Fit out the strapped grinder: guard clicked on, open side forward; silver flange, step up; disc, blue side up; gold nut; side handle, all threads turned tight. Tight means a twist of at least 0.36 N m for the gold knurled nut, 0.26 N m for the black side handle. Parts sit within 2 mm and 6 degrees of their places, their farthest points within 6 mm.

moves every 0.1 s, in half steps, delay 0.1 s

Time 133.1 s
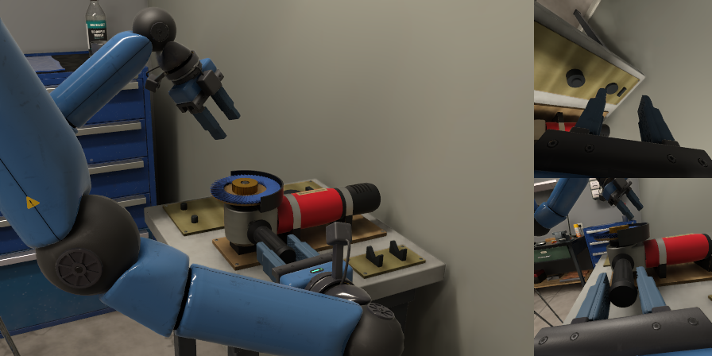C521 R506596429456500590589486543039e459564369 L484575512552582524544450575046e391570470

R500500500543500408500
R500498500543500408500
R500498500543500408500
R500500500543500408500
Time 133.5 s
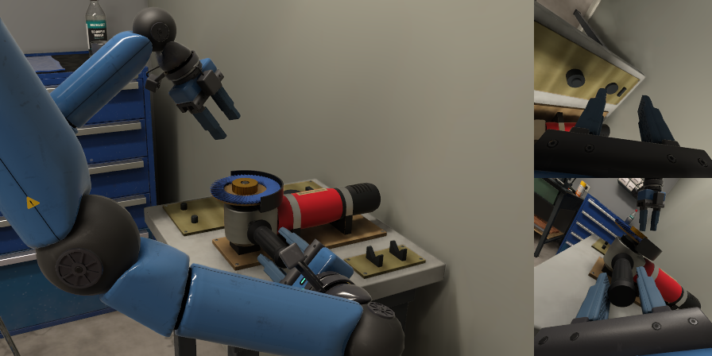C521 R506596429456500590554420526039e459564369 L484575512552582524544450575046e391570470

R500500500543500408500
R500500500543500408500
R498500500543500408500
R498500498543500408500
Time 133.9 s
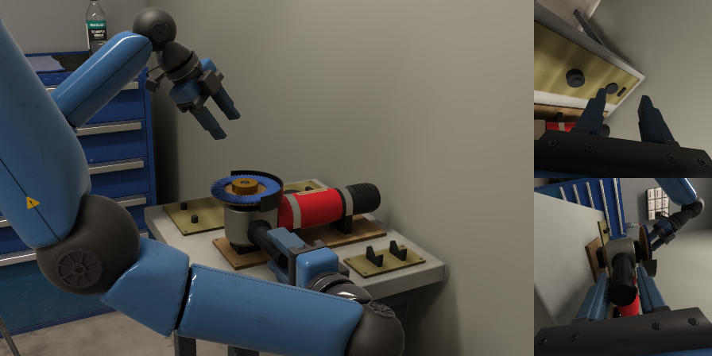C521 R506596429456500590487401494039e459564369 L484575512552582524544450575046e391570470

R500498500545500408500
R500498500545500408500
R500500500543500408500
R500500500543500408500
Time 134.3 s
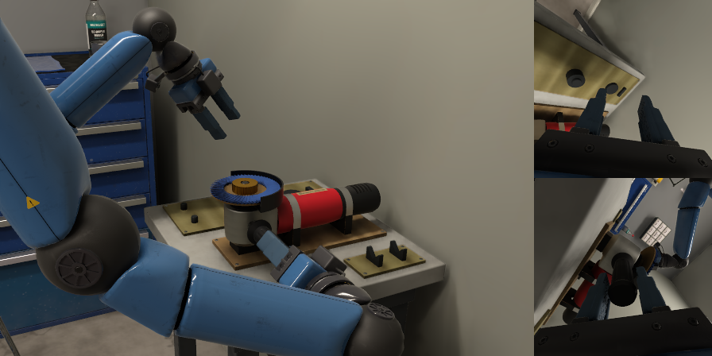C521 R506596429456499590428440465039e459564369 L484575512552582524544450575046e391570470

R500500500543500408500
R500500500543500408500
R500498500543500408500
R500498500543500408500
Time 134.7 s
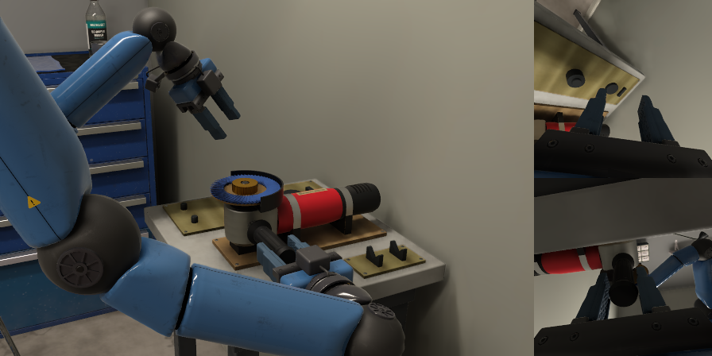C521 R506596429456500590411514457039e459564369 L484575512552582524544450575046e391570470

R498500500543500408500
R498500500541500412500
R500500500534500430500
R500500500524500453500
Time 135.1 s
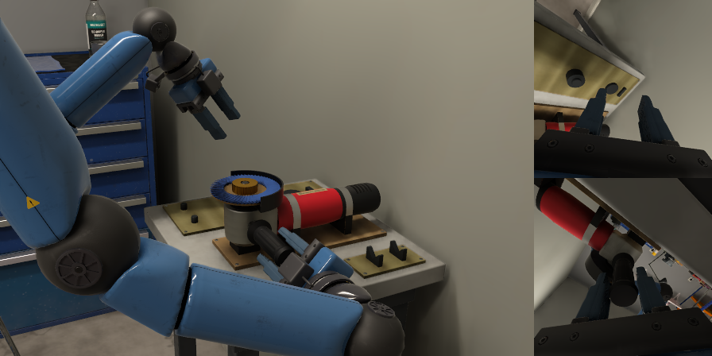C521 R506596429456500590443577472039e459564369 L484575512552582524544450575046e391570470

R500500500511500475500
hold
hold
R500498498500500502461
hold
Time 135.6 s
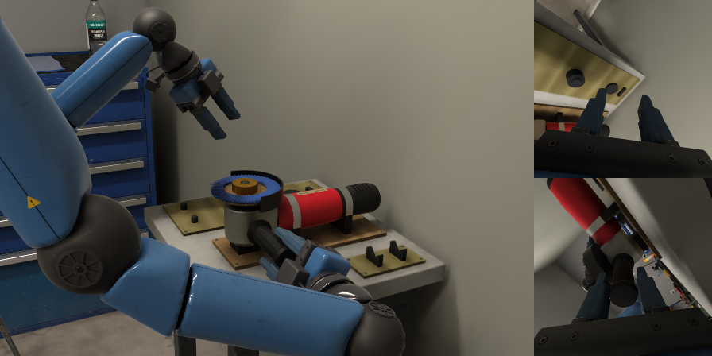C521 R506596429456500590456587478039e459564369 L484575512552582524544450575046e391570470

R500500500
hold
hold
hold
R500498502489500523500
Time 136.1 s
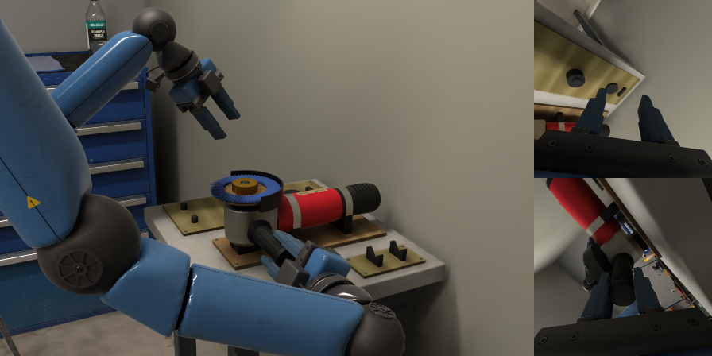C521 R506596429456500590456587478031e459564369 L484575512552582524544450574046e391570470

R500498502476500547500
R500498500468500570500
R500498502460500584500
R500498502457500590500
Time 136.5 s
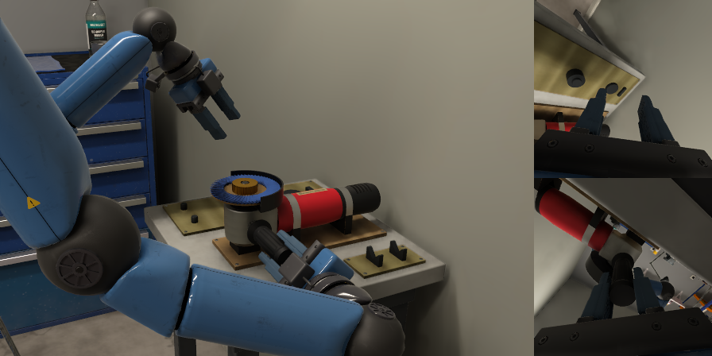C521 R506596429456500590431564466031e459564369 L484575512552582524544450574046e391570470

R500498502455500592500
R500500502455500592500
R500500502455500592500
R500500500455500592500
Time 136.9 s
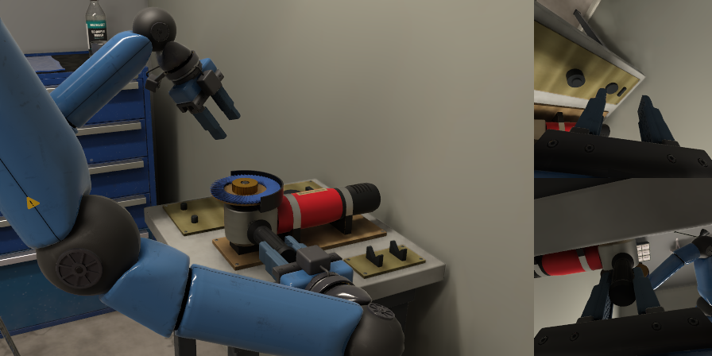C521 R506596429456500590410491456031e459564369 L484575512552582524544450574046e391570470

R500500500457500592500
R500500500457500592500
R500498502455500592500
R500500502457498592500
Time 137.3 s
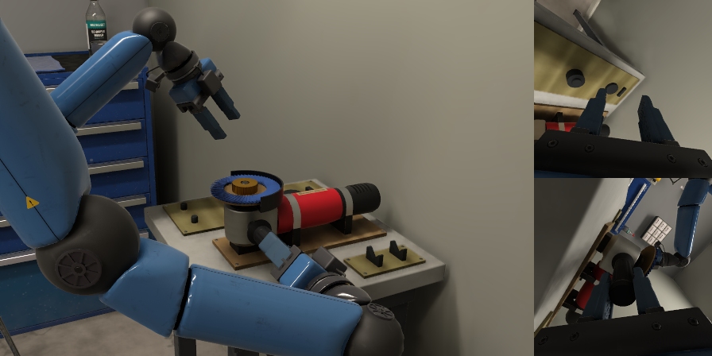C521 R506596429457500590442423472031e459564369 L484575512552582524544450575046e391570470

R500500500457498592500
R500498500457498592500
R500498500457498592500
R498498500457500592500
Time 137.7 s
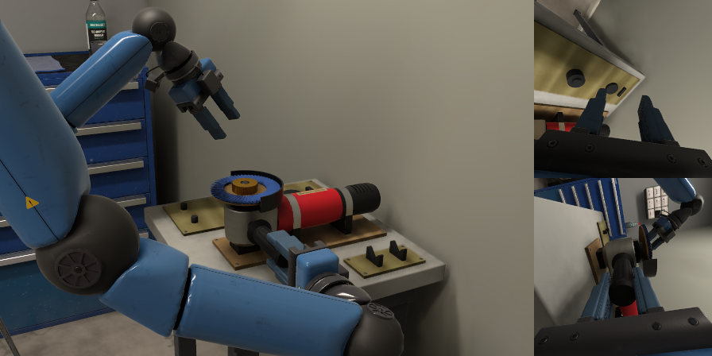C521 R506596429457500590508400504031e459564369 L484575512552582524544450575046e391570470

R498498500457500592500
R500498500457498592500
R500498500457500592500
R500498500457500592500
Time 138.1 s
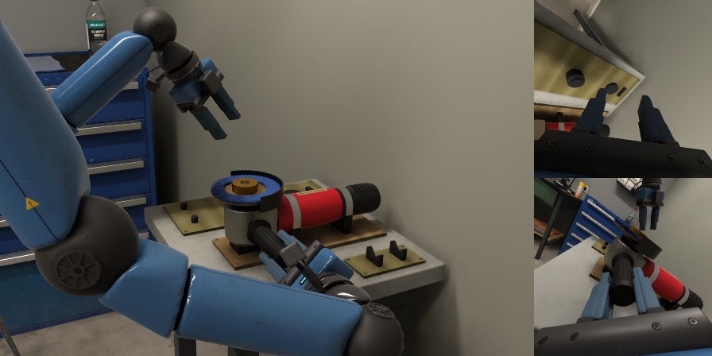C521 R506596429457500590569436533031e458564369 L484575512552582524544450575046e391570470

R500498500457498592500
R500498500457500592500
R500498500457500592500
R500498500457500592500
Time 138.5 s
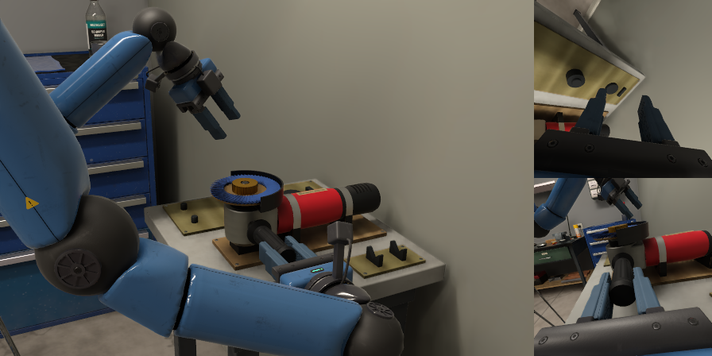C521 R506596429457500590590509543031e458564369 L484575512552582524544450575046e391570470

R500498500457500594500
R500498500457500594500
R500498500457500592500
R500498500457500592500
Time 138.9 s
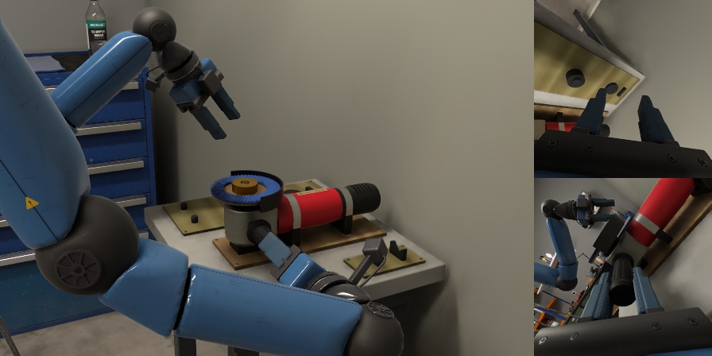C521 R506596429456500590558577528031e458564369 L484575512552582524544450575046e391570470

R500498502459500588500
R500498502468500570500
R500498500478500547510
R500498500489500525508
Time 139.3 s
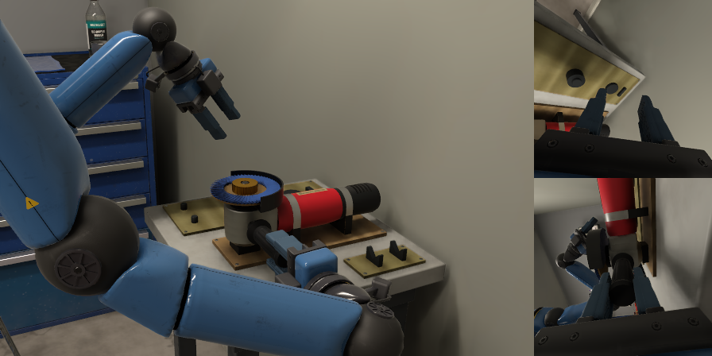C521 R506596429456500590500600500031e458564369 L484575512552582524544450574046e391570470

hold
hold
hold
hold
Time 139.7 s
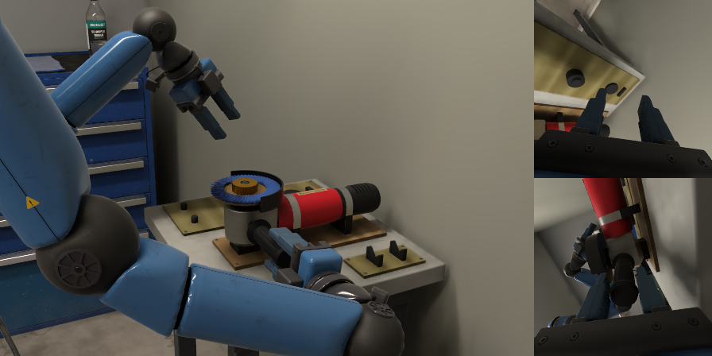C521 R506596429456500590489599495039e459564369 L484575512552582524544450575046e391570470

R498500500502500496500
R500500500511500477500
R500500500522500455500
R500500500532500430500
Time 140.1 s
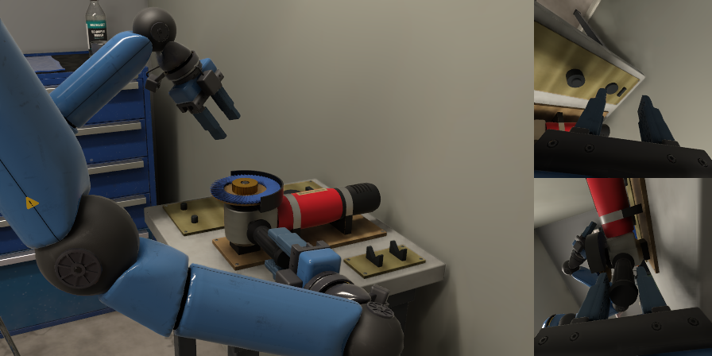C521 R506596429456500590496600498039e459564369 L484575512552582524544450575046e391570470

R498500500542500414500
R498500500543500410500
R500498500543500408500
R500498500543500408500
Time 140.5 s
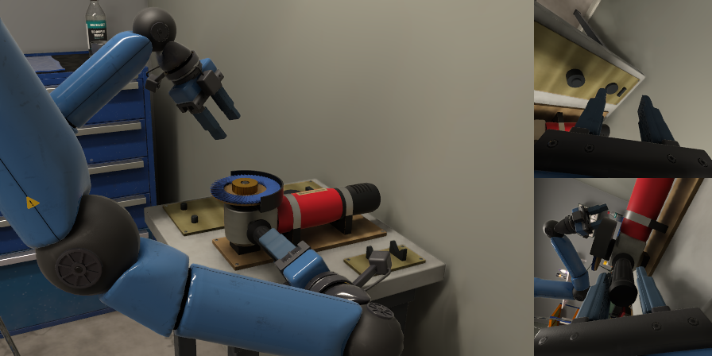C521 R506596429456500590553581526039e458564369 L484575512552582524544450575046e391570470

R500500500543500408500
R500500500543500408500
R500500500545500408500
R500500500545500408500
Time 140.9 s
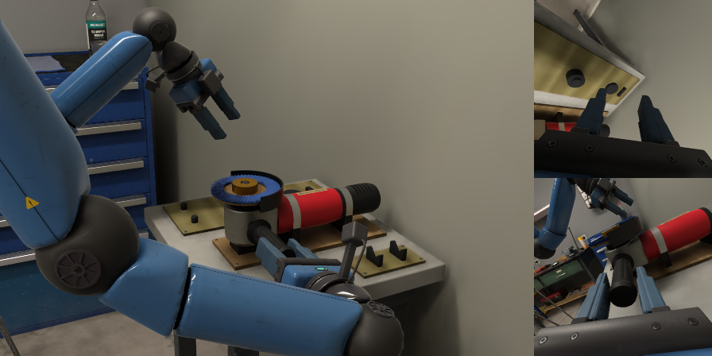C521 R506596429456500590589515543039e458564369 L484575512552582524544450575046e391570470

R500498500543500408500
R500498500543500408500
R498500500543500408500
R498500500543500408500
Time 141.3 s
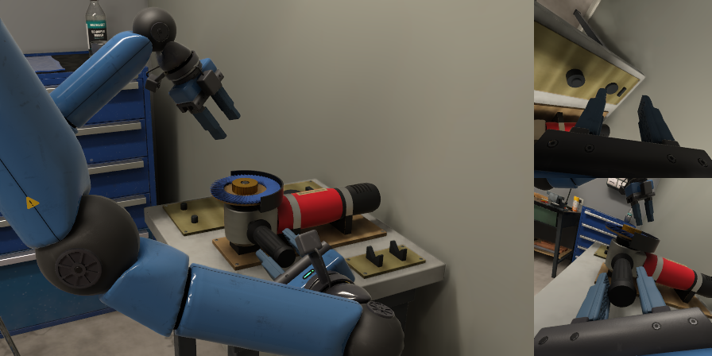C521 R506596429456500590573441535039e459564369 L484575512552582524544450575046e391570470

R500500500543500408500
R500500500543500408500
R500500500543500408500
R500498500543500408500
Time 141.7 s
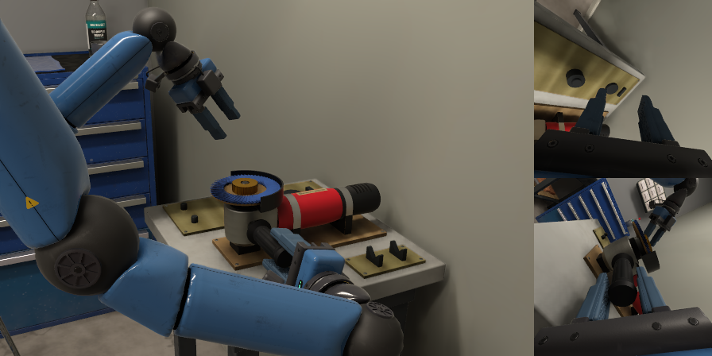C521 R506596429456500590514401507039e458564369 L484575512552582524544450575046e391570470

R500498500543500408500
R500500500543500408500
R500500500543500408500
R500500500543500408500
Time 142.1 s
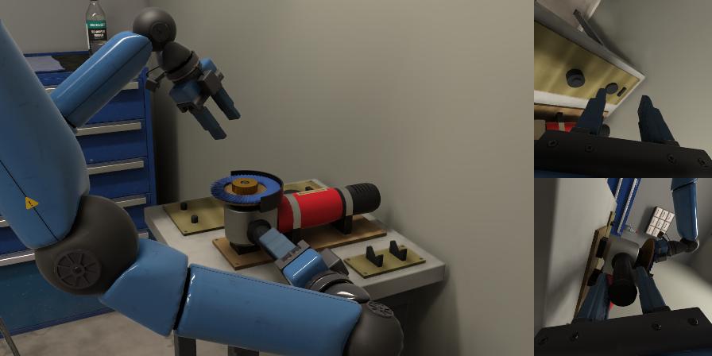C521 R506596429457500590447419474039e458564369 L484575512552582524544450575046e391570470

R498500498543500408500
R498500498543500408500
R500498500543500408500
R500498500543500408500
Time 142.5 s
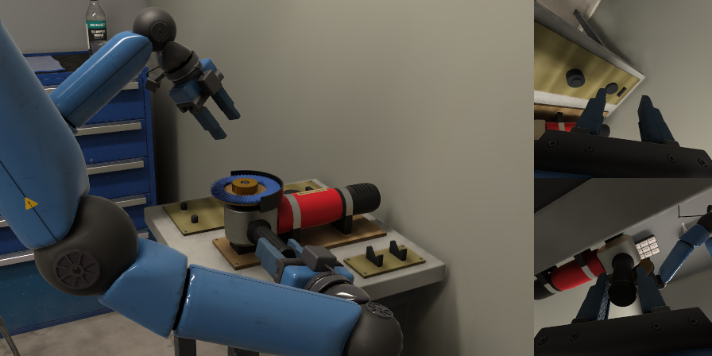C521 R506596429457500590411485457039e458564369 L484575512552582524544450575046e391570470

R500500500543500408500
R500500500543500408500
R500500500541500412500
R500500500534500430500
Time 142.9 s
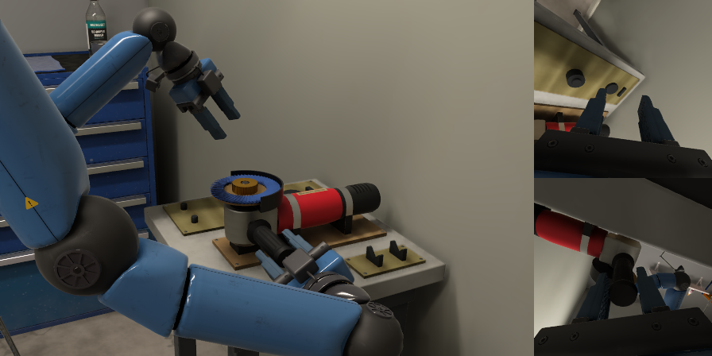C521 R506596429457500590427559465039e458564369 L484575512552582524544450575046e391570470

R500498500522500453500
R500498500511500475500
hold
hold
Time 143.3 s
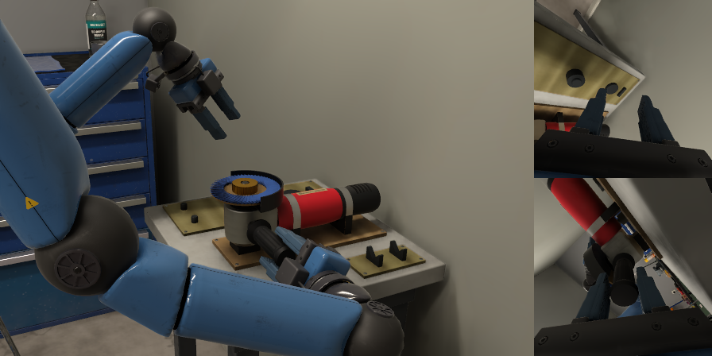C521 R506596429456500590456587479039e458564369 L484575512552582524544450575046e391570470

R500500500500500500461
hold
hold
hold
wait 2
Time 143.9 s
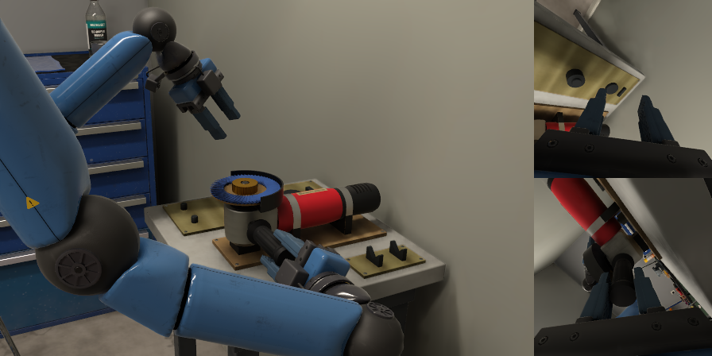C521 R506596429456500590456587479031e458564369 L484575512552582524544450575046e391570470

hold
hold
R500498500489500525500
R500498500477500549500
R500498500468500570500
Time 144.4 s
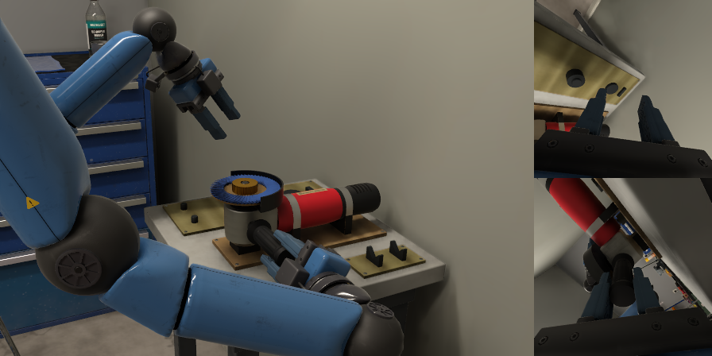C521 R506596429456500590450583476031e459564369 L484575512552582524544450575046e391570470

R500498500460500584500
R500498500457500590500
R500498500457500592500
R500498500457500592500
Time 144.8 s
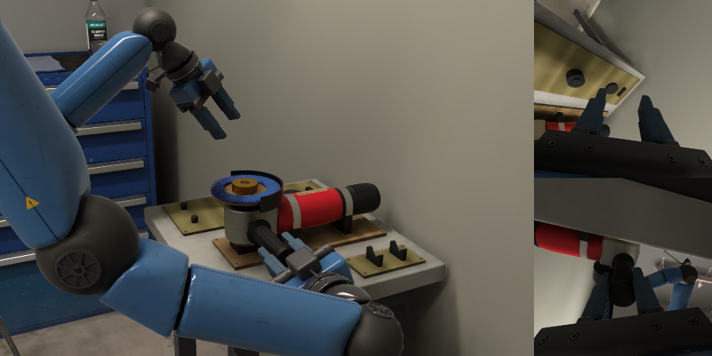C521 R506596429456500590414530458031e458564369 L484575512552582524544450575046e391570470

R500498500457500592500
R500498500457500592500
R500498500457500592500
R500498500457500594500
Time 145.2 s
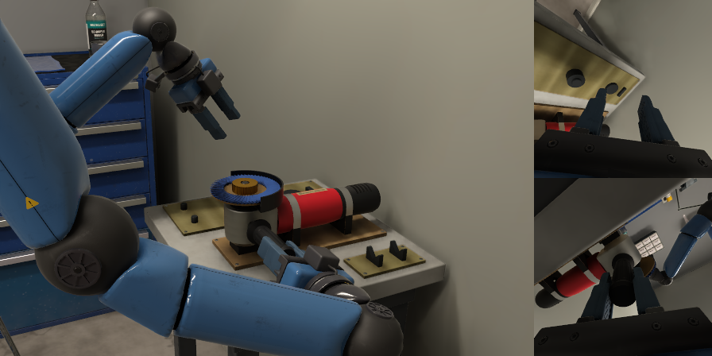C521 R506596429456500590420454461031e458564369 L484575512552582524544450575046e391570470

R500498500457500594500
R500498500457500592500
R500498500457500592500
R500498502457500592500
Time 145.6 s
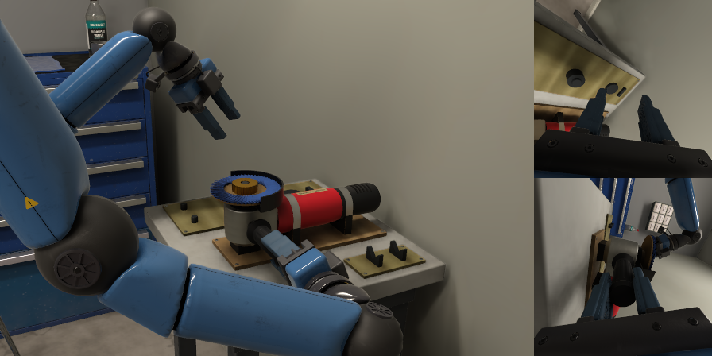C521 R505596429456500590473405487031e458564369 L484575512552582524544450575046e391570470

R500498502457500592500
R500498500457500592500
R500498500457500594500
R500498500457500594500
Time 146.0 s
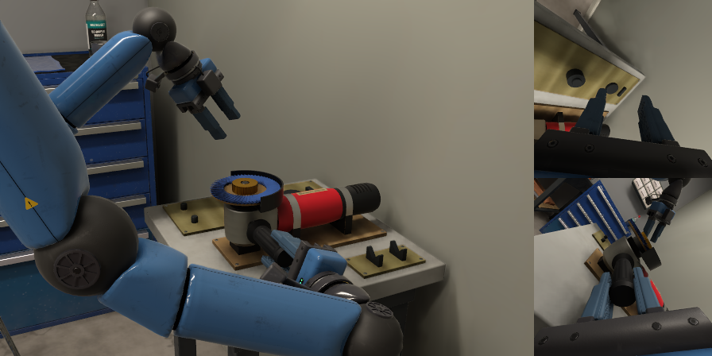C521 R505596429456500590541411520031e458564369 L484575512552582524544450574046e391570470

R500498500457500592500
R500500500457500592500
R500500500457500592500
R500500500457500592500
